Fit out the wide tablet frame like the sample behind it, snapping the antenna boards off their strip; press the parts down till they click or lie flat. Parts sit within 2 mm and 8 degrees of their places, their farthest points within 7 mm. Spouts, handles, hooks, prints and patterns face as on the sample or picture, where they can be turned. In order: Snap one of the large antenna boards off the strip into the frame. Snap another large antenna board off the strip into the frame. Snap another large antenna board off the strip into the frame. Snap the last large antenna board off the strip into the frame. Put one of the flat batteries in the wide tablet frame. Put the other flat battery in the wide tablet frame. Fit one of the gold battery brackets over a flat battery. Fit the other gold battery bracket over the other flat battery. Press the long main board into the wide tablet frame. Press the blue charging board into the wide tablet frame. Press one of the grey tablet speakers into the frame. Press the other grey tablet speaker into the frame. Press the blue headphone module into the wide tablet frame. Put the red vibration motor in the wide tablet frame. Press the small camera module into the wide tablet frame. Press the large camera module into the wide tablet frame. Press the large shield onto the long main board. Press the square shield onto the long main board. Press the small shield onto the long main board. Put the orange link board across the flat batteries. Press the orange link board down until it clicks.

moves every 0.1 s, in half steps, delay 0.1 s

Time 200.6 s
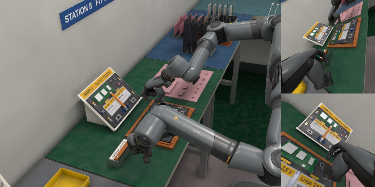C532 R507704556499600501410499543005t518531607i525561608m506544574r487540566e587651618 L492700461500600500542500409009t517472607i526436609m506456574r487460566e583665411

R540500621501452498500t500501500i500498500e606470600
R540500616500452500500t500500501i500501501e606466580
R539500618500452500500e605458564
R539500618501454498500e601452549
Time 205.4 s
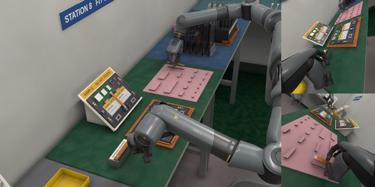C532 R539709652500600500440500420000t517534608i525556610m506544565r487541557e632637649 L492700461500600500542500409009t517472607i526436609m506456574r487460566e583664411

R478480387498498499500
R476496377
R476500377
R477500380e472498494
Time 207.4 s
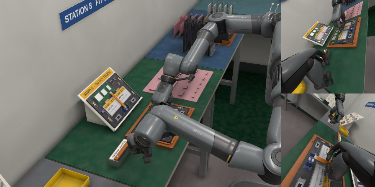C532 R516708531501600500441501419000t517535608i525556610m506545563r487542557e586643619 L492700461500600500542500409009t517472607i526436609m506456574r487460566e583664411

hold
hold
R500500500
R500502500
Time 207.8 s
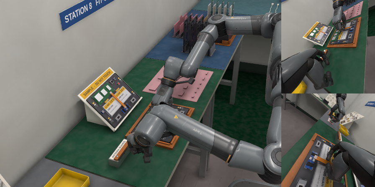C532 R516710531500600500440500420000t517534608i525556610m506545563r487542557e586645619 L492700461500600500542500409009t517472607i526436609m506456574r487460566e583664411

R499506502500498500500
R501510503
R501510503
R499508502
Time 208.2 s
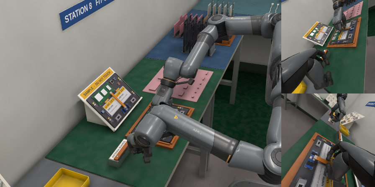C532 R516711531500600500441500419000t517534608i525556610m506545563r487542557e586645619 L492700461500600500542500409009t517472607i526436609m506456574r487460566e583664411

R500506500500498500500
R500506500
hold
hold
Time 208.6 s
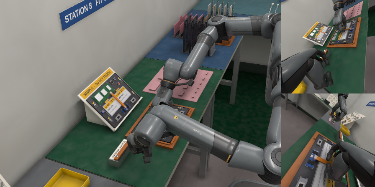C532 R516713531500600500441500419000t517534608i525556610m506545563r487542557e586646618 L492700461500600500542500409009t517472607i526436609m506456574r487460566e583664411

Rt501510495i499490494r500501499
Rt501503498i500497498r500501500
Rt500499500i500501500r500499500
R500500500t500498500r500499501
Rt500497500i500503500
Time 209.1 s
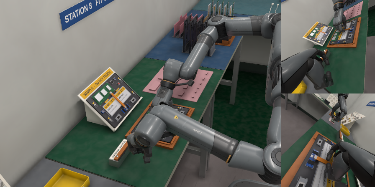C532 R516713531500600500441500419000t517534608i525556609m506545563r486543557e586646618 L492700461500600500542500409009t517472607i526436609m506456574r487460566e583664411

Rt500497500i500503500
Rt500499500i500504500m500499504r500499503
Ri500502500m500499507r500499505
Rm500499509r500498506
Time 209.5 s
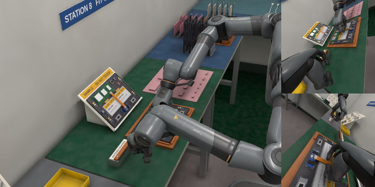C532 R516713531500600500441500419004t517532608i525560609m506544564r487542558e586646618 L492700461500600500542500409009t517472607i526436609m506456574r487460566e583664411

Rm500500506r500500506
Rm500500505r500500504
R500498500r500500503
R502496501t500503500i500497500
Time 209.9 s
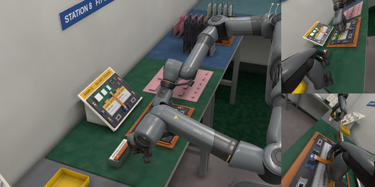C532 R516713531500600500441500419004t517532608i525561609m506543573r487540565e586646618 L492700461500600500542500409009t517472607i526436609m506456574r487460566e583664411

R502490501t500505500i499494500
R500484500
R500488500t500504500i499494500
Rt500503500i499494499
